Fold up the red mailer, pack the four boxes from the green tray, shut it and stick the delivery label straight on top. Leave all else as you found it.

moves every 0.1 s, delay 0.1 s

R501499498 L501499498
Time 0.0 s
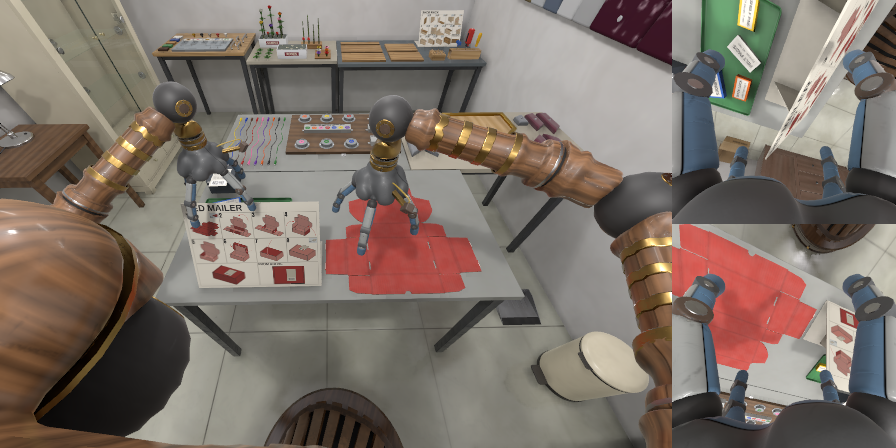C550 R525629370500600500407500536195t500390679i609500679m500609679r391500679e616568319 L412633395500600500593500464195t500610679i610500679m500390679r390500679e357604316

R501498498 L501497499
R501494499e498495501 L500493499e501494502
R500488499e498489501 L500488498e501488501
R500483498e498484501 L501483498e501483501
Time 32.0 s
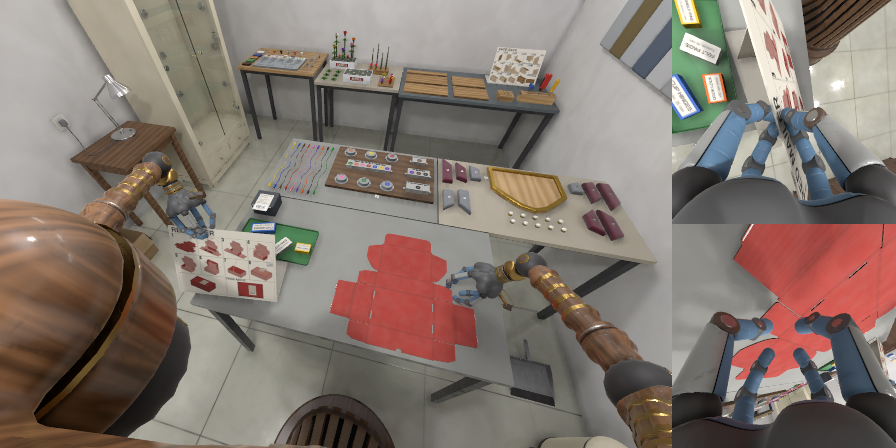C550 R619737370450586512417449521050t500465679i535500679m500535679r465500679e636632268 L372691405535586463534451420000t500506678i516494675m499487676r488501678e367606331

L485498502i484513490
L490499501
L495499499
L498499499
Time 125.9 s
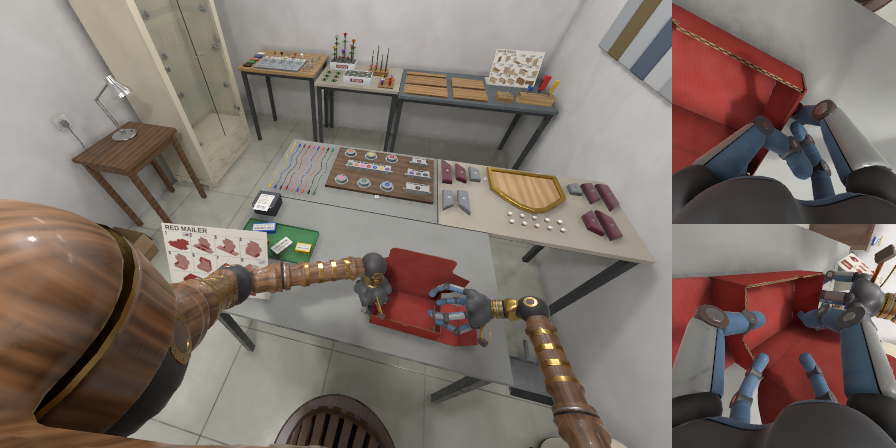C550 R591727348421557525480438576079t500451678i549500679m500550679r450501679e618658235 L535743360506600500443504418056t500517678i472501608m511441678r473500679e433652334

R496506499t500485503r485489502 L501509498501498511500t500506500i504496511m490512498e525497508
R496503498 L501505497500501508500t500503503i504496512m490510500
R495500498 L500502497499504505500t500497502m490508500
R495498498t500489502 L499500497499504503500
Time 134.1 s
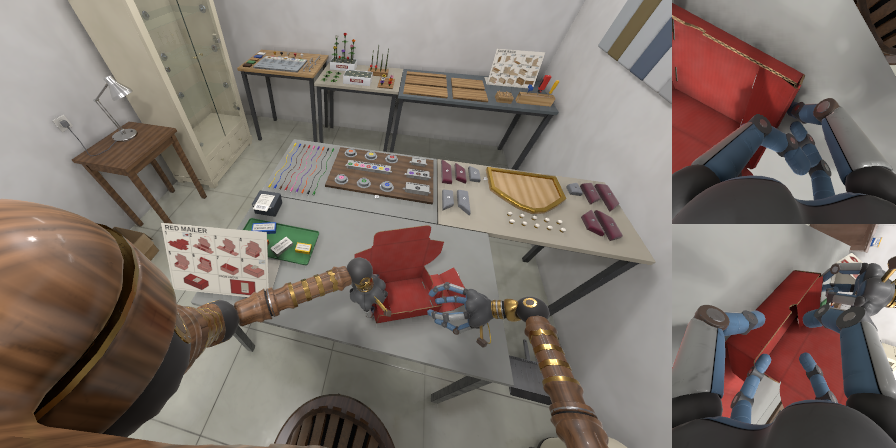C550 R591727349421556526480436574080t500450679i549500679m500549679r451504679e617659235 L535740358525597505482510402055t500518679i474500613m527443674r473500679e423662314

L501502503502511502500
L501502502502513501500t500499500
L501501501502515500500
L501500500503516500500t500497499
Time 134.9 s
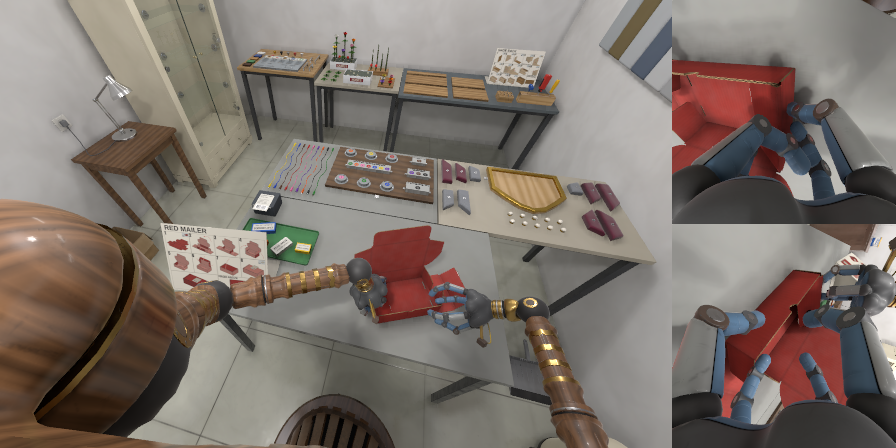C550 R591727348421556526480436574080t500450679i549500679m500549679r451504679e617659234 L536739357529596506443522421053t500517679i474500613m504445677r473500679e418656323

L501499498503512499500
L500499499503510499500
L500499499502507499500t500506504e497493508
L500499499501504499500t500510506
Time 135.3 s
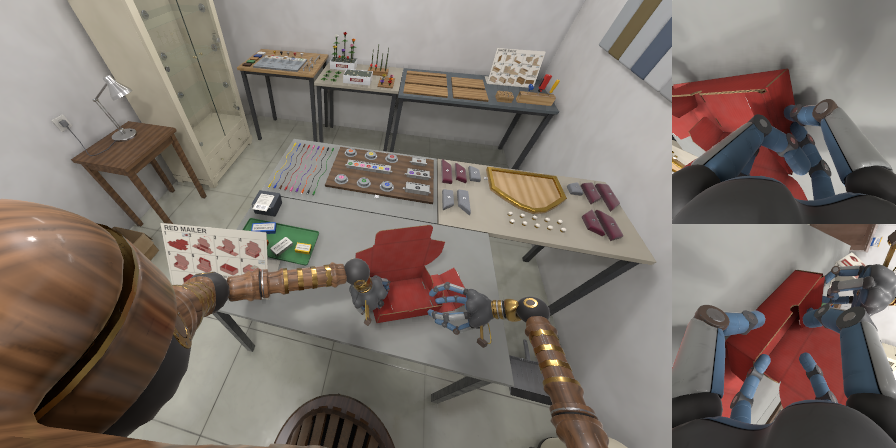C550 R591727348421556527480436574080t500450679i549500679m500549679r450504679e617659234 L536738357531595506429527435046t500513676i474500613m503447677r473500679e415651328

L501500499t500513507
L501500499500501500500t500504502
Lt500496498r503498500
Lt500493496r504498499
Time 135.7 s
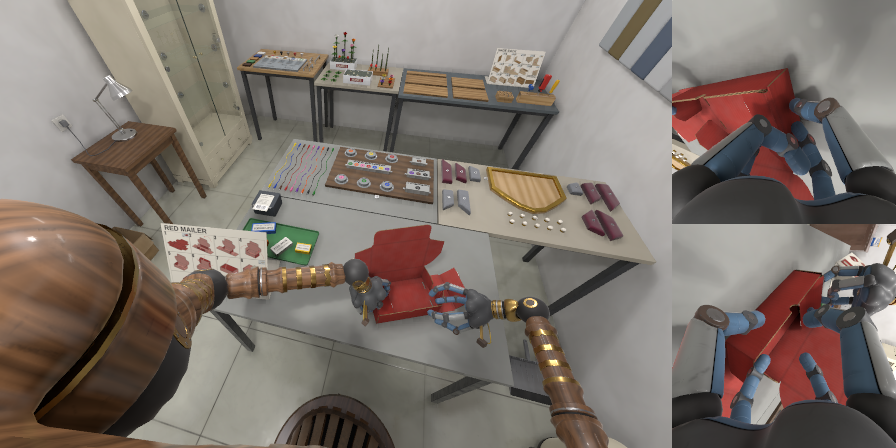C550 R591727348421556527480436574080t500450679i549500679m500549679r450504679e617659234 L536738356532595505427528437057t500524683i474500613m503448677r471501679e415651328

Rr477463499 Lr506497499
Rt500499500i501500500m500501500r476463498 Lr507496498
R496499499t500495500i505500500m500505500r471464497 L501501500r508495497
R496484504493499504500i505500500r471464497 L502502500r508495496
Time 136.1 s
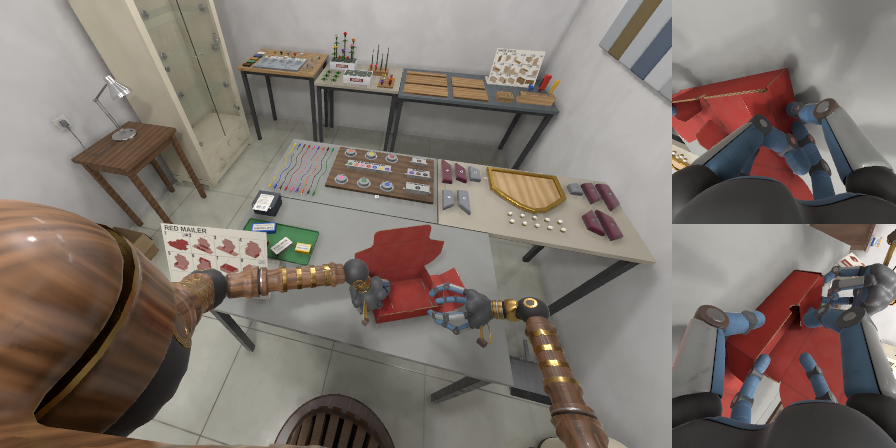C550 R591727348421556527480436574080t500450679i550500679m500550679r450504679e617659234 L536738357532595505427528437051t500518679i474500613m503447677r472501680e415651328

R495483516492498504500r473472496e520483526 Lr505495497
R495492530492498504500r481487497e523477545 L502501499r503495497
R495496538493497503500r490498499e516475557 Lr499497499
R493495540495497502500r512516502e507476559 Lr495499500
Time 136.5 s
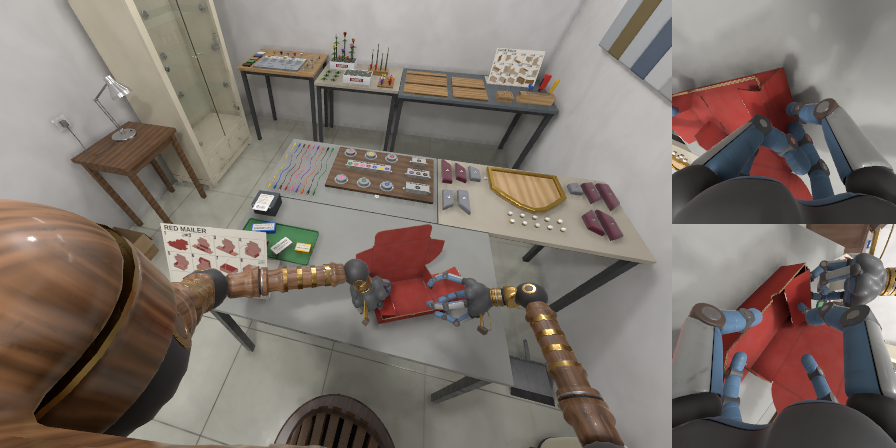C550 R589721357419556519479442579089t500445679i554500679m500554679r423472677e624650249 L536738357532595505427528437051t500518679i474500613m504447677r476498677e415651328

R493495539496497500500r521524502 Lr493502502
R493497535496498500500r520523501 Lr491504504
R494501528497499500500r512511500 Lr498503502
R496504519498499499500r505506500 Lr502501500
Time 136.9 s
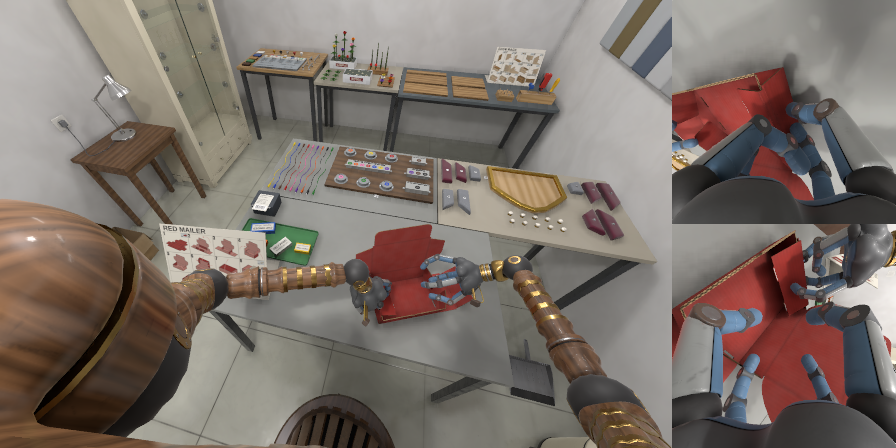C550 R586720373418555511476448582089t500445679i554500679m500554679r442496679e622641272 L536738356532595505427528437051t500518679i474500613m504447677r468500680e414651327

R498502509 Lr504500499
Lr503500499
hold
R499498498500500500500 L500499499
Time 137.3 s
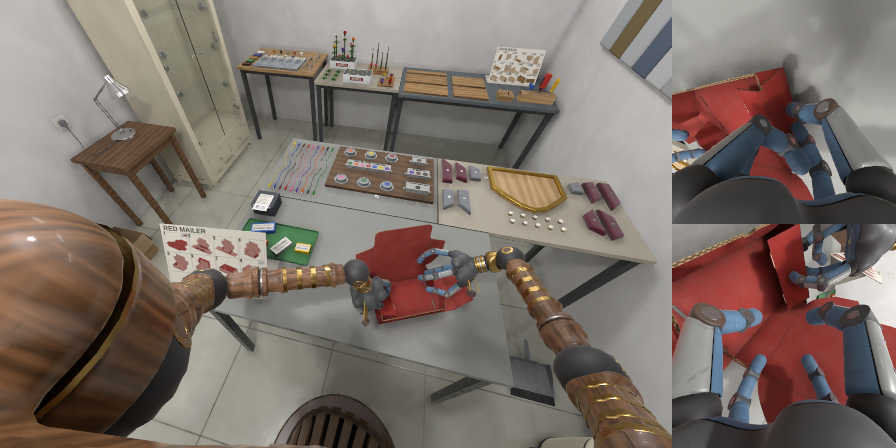C550 R586721377418556510475449582089t500445679i554500679m500554679r445500679e621639276 L536738356532595505427528437051t500518679i474500613m504447677r472500679e414651327

R499498500501500500500 L499499499
R499497502502500499500
R499497501 L499500498
R499498500501500499500
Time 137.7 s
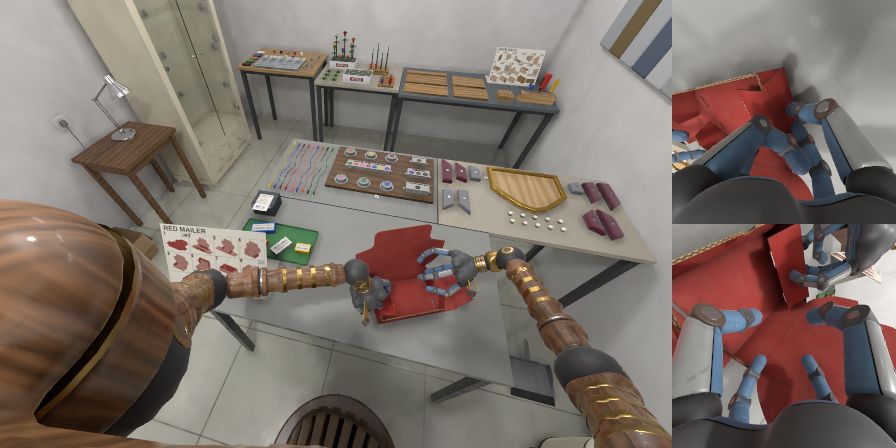C550 R586720378418557511474448581089t500445679i554500679m500554679r445500679e621639276 L536738356532595505427528437051t500518679i474500613m503447677r472500679e414651327

hold
hold
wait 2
R499499498
R499499497 L498500499
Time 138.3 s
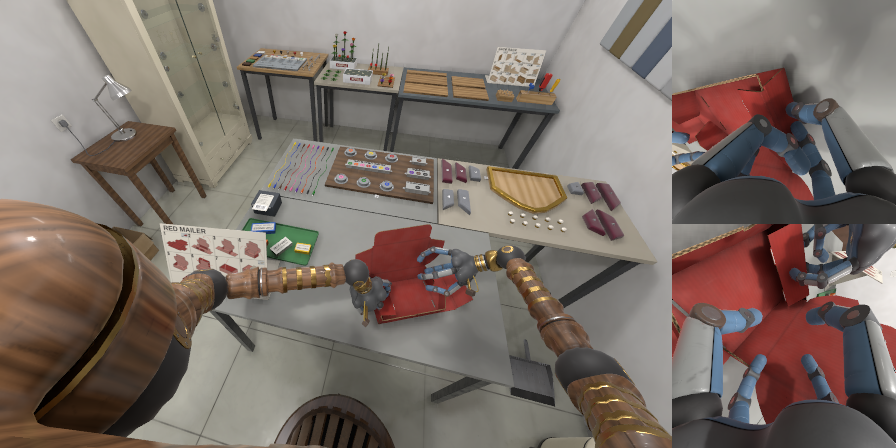C550 R586720378419557511474447581089t500445679i554500679m500554679r445500679e621640275 L536738355532595505427528437051t500518679i474500613m503447677r472500679e414651327

hold
hold
hold
R502502500500499500500 L503500498500499500500
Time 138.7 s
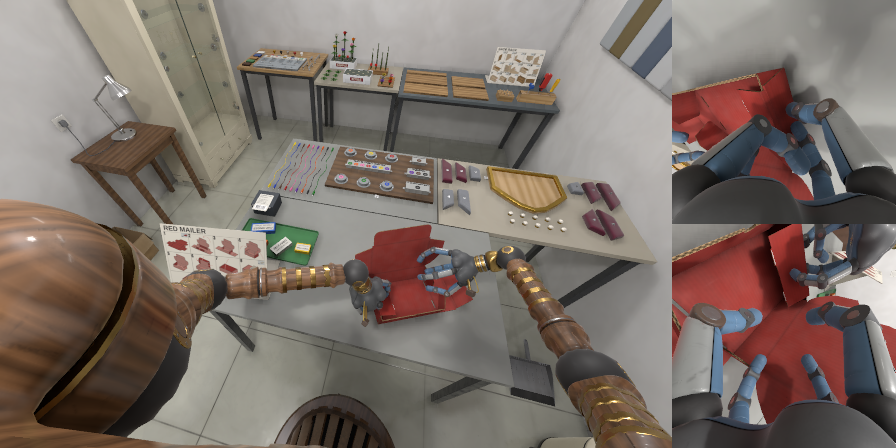C550 R586720378419557511474447581089t500445679i554500679m500554679r445500679e621640275 L536738355532595505427528437051t500518679i474500613m503447677r472500679e414651327

R504505500500498500500 L505500496500498500500
R503507498 L504500497
R501507496 Lr501499500
R500506493 Lr502498500
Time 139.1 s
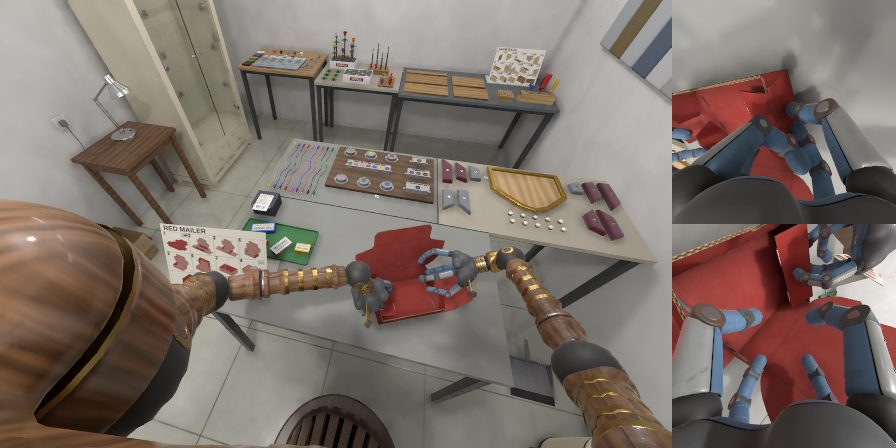C550 R587723377418557510473447581089t500445679i554500679m500554679r445500679e620639278 L538738355532595506428528436050t500518679i474500613m503448677r472501679e415652326

R500505491 Lr502497500
R501506490r499498500 Lr503496499
R501506490499502500500r498497500 L500499500500502500500
R502505489499503500500r497496500 L499499500500504500500r503496498
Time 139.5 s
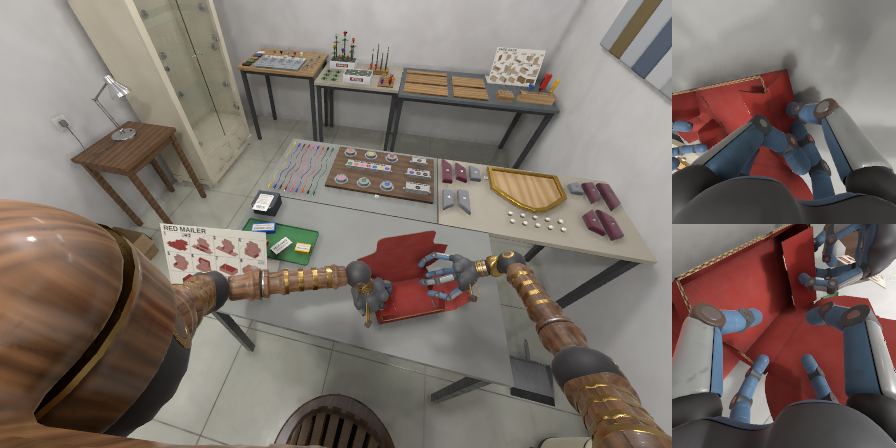C550 R588725374419557511474447581089t500445679i554500679m500554679r448503678e620641275 L538738355532595506428528437051t500518679i474500613m503447677r473500679e416652327

R502503487500503500500r495496501 L499500501500505500500
R502502485499504500500r495495501 L499500501500507500500r499501500
R502501484499505501500r494495501 L499499501500508500500r498501501
R502501483499506501500r494494501 L498499501500508500500r496502502
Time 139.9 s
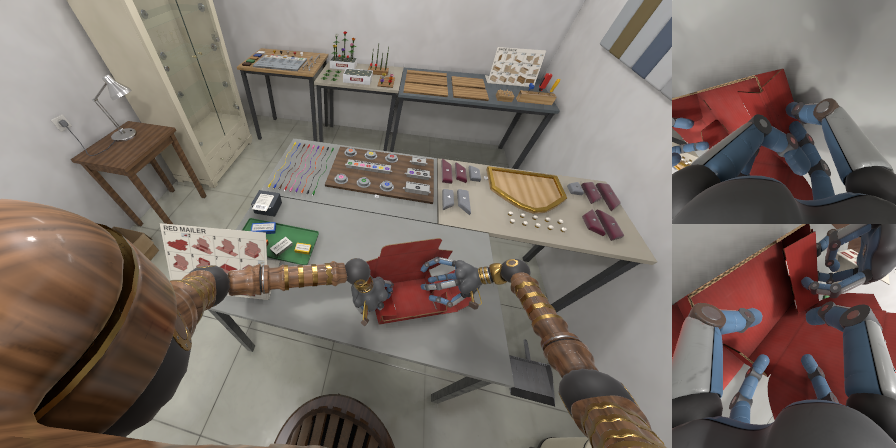C550 R589726369420557516478447582089t500445679i554500679m500554679r448502678e622646264 L537738355532595502422528444050t500518679i474500613m503448677r473500679e415649330

R502501484499506501500r493494501e502509476 L498500501500507500500r498501501
R500501487499505501500r492494501 L499500501500506500500r500499500
R500501492499504501500 L499500501500504500500
R499502495r492494502 Lr502499499
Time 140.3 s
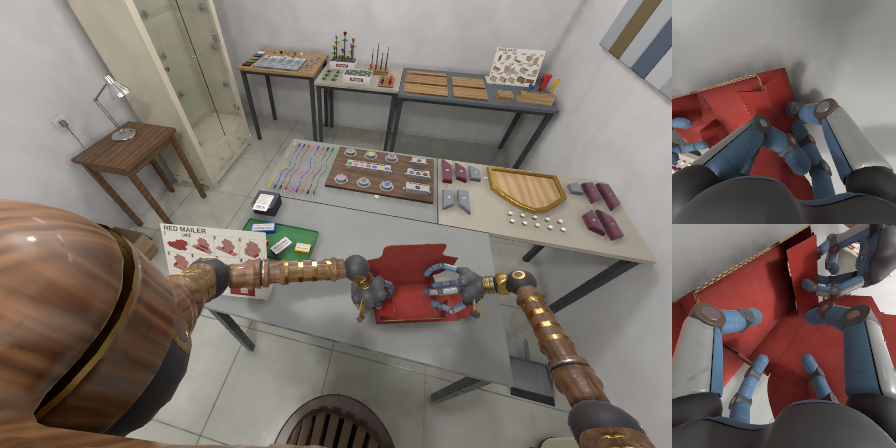C550 R590725365421557522484447583089t500445679i554500679m500554679r447502678e623650255 L537738356532595500417528451050t500518679i474500613m503448677r472501679e415647333

Rr492493502 Lr502498499
Lr503497499
Rr491493501
R499501498t500498500i502500500m500503500r489492501 Lr503496499
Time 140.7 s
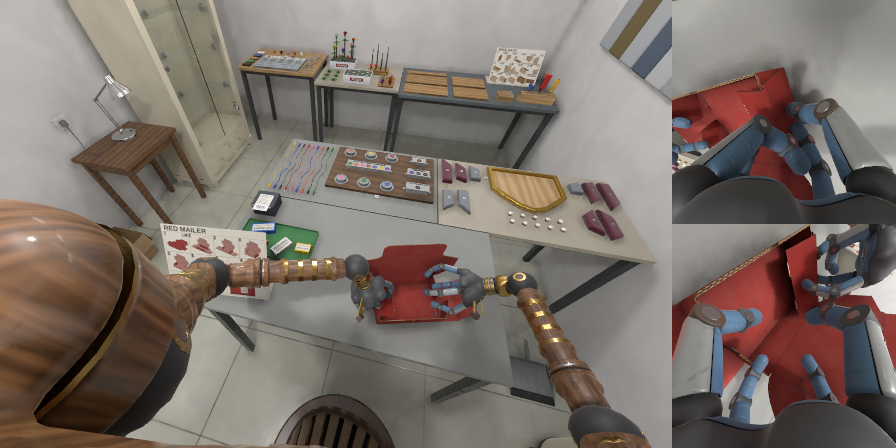C550 R590726365421557522485447583089t500445679i554500679m500554679r447501679e622650253 L537738356533595500417528452050t500518679i474500613m504448677r473500679e415647334

R499496500t500492500i508500500m500508500r482492501 L502499497500497500500
R499491502499499501500t500487500i513500500m500513500r474492500 L504498496500493500500r503496498
R502488502500495503500t500488500i513500500m500513500r473495499
R505487500502490505500r477497498 Lr499502500
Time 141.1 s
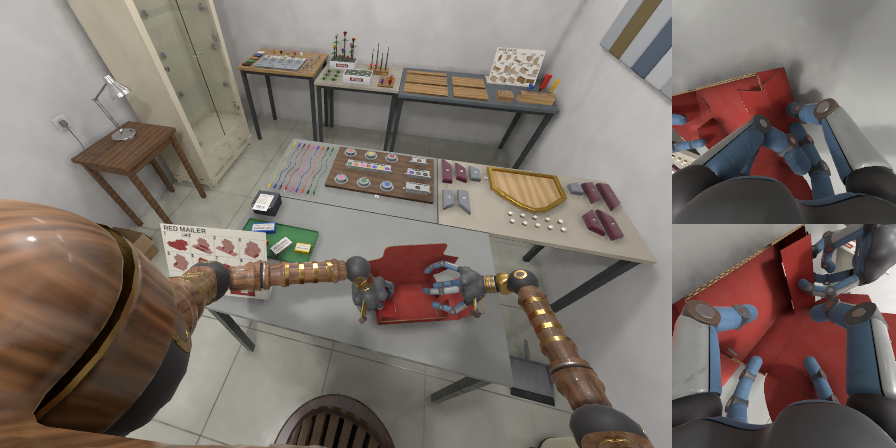C550 R591722366420556520483446583113t500433679i566500679m500566679r429495679e623649255 L538738356532595502420528447050t500518679i474500613m504448677r474498678e416649332

R506490499504486506500m500504500 Lr497503502
R507492498504485507500r492499499 Lr496504502
R506495499504486507500r497500500 Lr499501501
R505497500503488506500r501501500 Lr501499500
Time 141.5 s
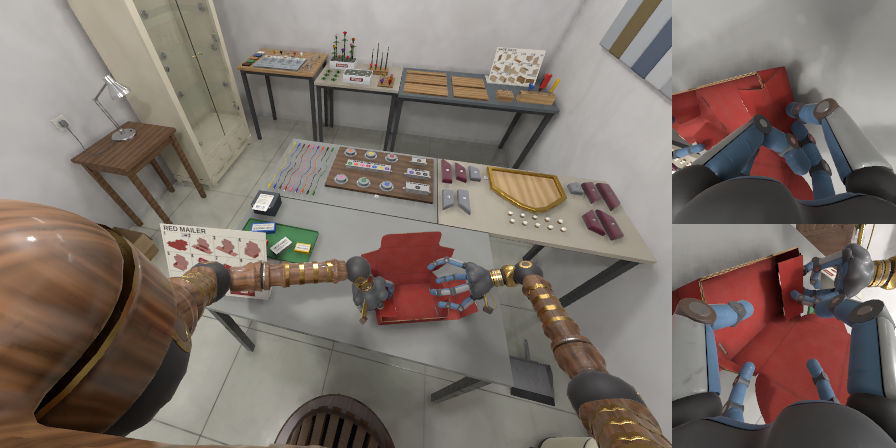C550 R593719365413549508473440575119t500431679i569500679m500569679r417496678e624643266 L538738355532595502420528447050t500518679i474500613m503448677r471502680e416649331

R501498499501493503500r504502501
Rr508503501 Lr501499499
Rr511503501
Rr509502500
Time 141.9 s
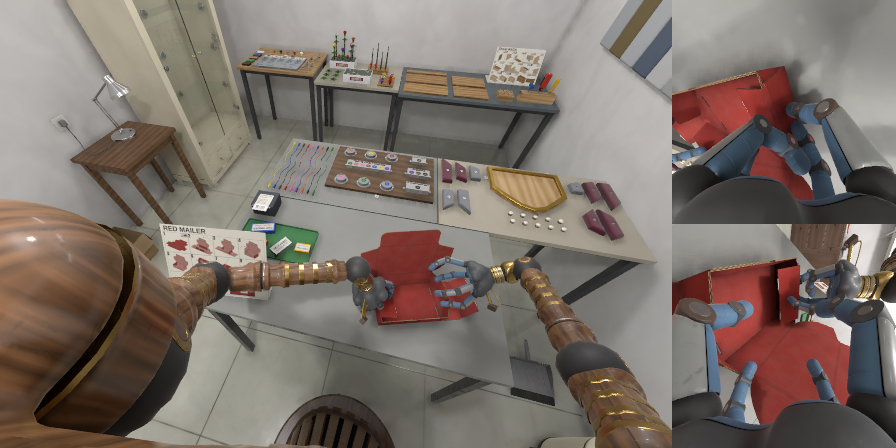C550 R594718364411545501469437571119t500431679i569500679m500569679r422498679e621637278 L538738355533595502420528447050t500518679i474500613m503448677r473501679e416649331

hold
Rr503501500
R499501500
R499505500 L500500500
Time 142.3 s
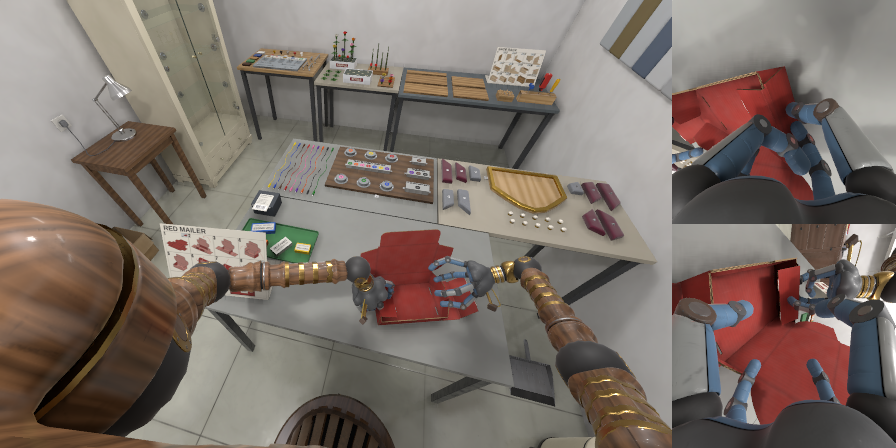C550 R594719365411545501469437571119t500431679i569500679m500569679r430500679e621637279 L538738355532595502420528447050t500518679i474500613m503448677r473500679e415649331

R498504499 L500501500
R498501499
R499499498501500500500
hold
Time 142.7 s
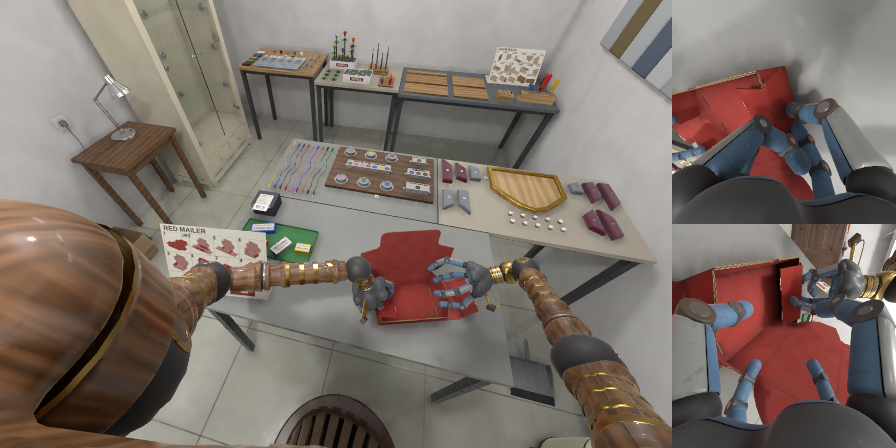C550 R594720365411545501469437571119t500431679i569500679m500569679r430500679e620637281 L538738355533595502420528447050t500518679i474500613m503448677r473501679e416649331

Rt500501500i499500500m500499500r501500500
R501503500500498499500t500507500i493500500m500493500r507500500
R502507502500497498500t500512500i488500500m500488500r512500500
R500506502500498497500t500512500i488500500m500488500r512500500
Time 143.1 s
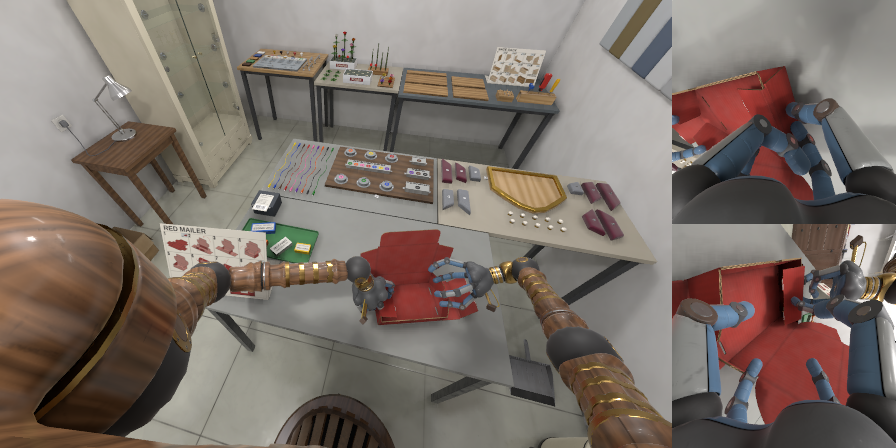C550 R595722366411545499467437570107t500437679i564500679m500564679r439501679e616633289 L538738356532595502420528447050t500518679i474500613m503448677r473501679e416649331

R498504499499499497500t500512500i488500500m500488500r511499501
R498503497499500497500t500502499i498500499m500498499r501498500
R497502496500500497500t500510498i487500497m500487497r511497498
R498502495500500497500t500519494i474500492m500474492r523497492 L500499499
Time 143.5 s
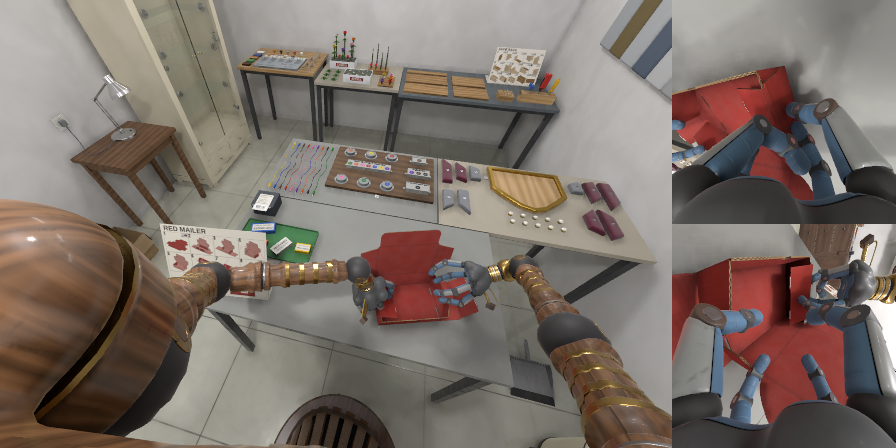C550 R596724366413550499464438570086t500447678i553500678m500553678r452503678e617633288 L538738355533595502420528447050t500518679i474500613m503448677r473500679e416649331

R498502496499500498500t500527491i463500486m500463486r533497486
R498502497499500498500t500496502i505500503m500505503r492498503
R498502498500500498500i517500507m500517507
R499501497500500497500 Lr501499500
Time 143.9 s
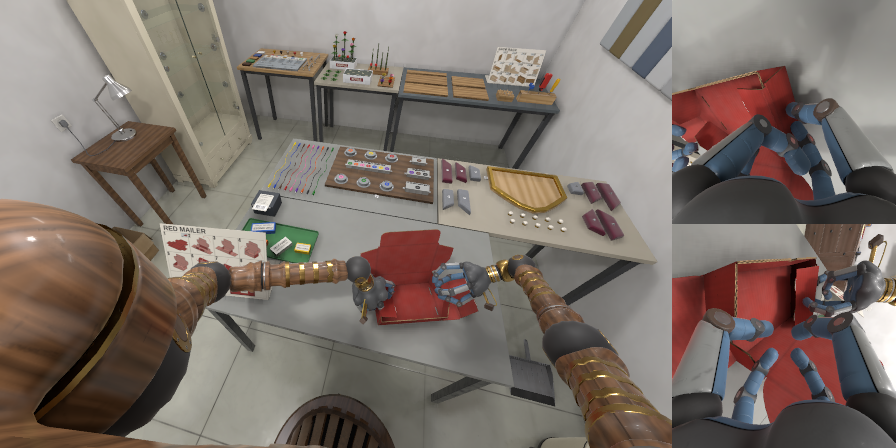C550 R596726366415552498462440570054t500461676i535500674m500535674r468501673e617634287 L538738355532595502420528447050t500518679i474500613m503448677r472501679e416649331

R499502497500500497500r484499504 Lr500499500
R499504497500500498500r483498505
R498505498500500498500t500497501r482497505
R497506498500500498500r479495505 Lr501499500
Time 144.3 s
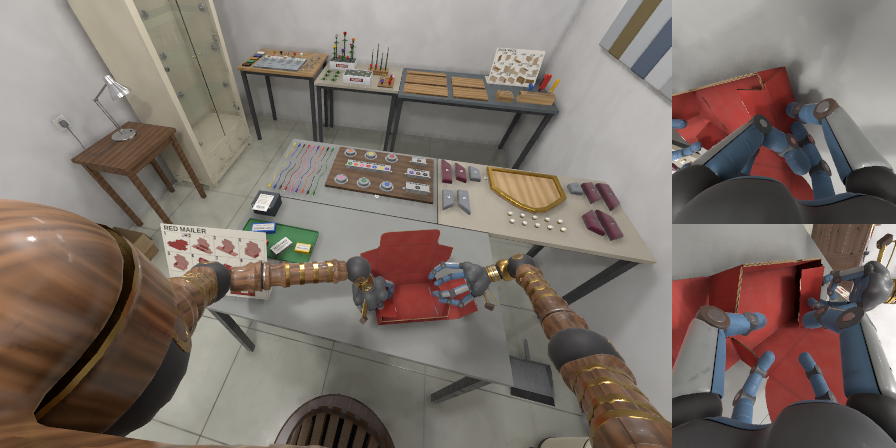C550 R597727367417556499459441569076t500453678i548500678m500548679r463503676e620635284 L538738356532595502420528447050t500518679i474500613m503448677r472500679e416649332

R497506498499500499500t500497501r477495505 Lr502499500
R497506498t500497501r474494506
Rt500497501r472493506 Lr503498499
Rt500497501r469492506 Lr503498499
